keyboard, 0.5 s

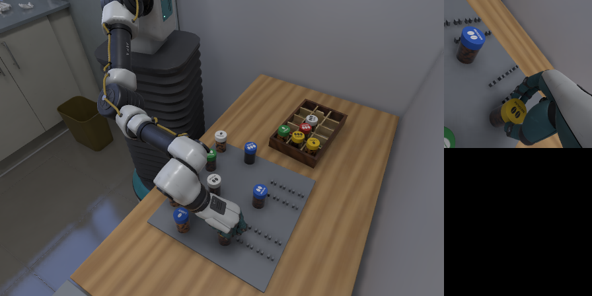R 5 677 361, 0 100 0, 98 -1 -18, 35, tips 15 22 125, 24 72 125, 6 72 125, -10 40 64, -21 39 58. Base. Camera 757, 0 72 69, 100 0 0

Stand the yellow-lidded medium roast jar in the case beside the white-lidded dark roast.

> d13 r57 w18 q2 x15 index 0 -1 0 middle 0 -1 0 ring 0 0 -3 little 0 0 -3
